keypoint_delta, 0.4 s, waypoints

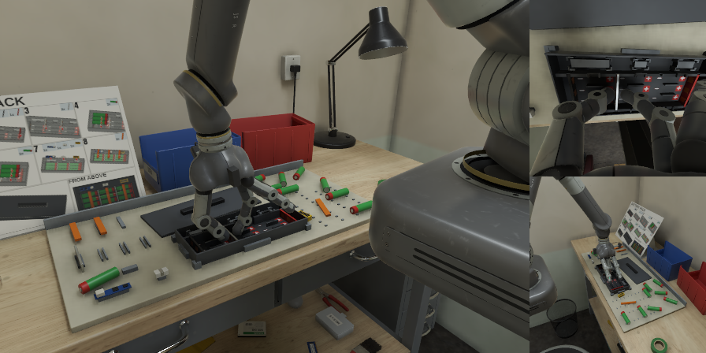R -65 391 667, 11 99 8, 84 -14 53, 9, tips 0 -17 176, 30 121 160, 0 15 178, -30 123 158. Base. Camera 436, 0 39 92, 100 -1 0

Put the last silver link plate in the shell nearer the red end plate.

R485480495495501497505499503t500497500i500505496m500503500r500501499 B500500500
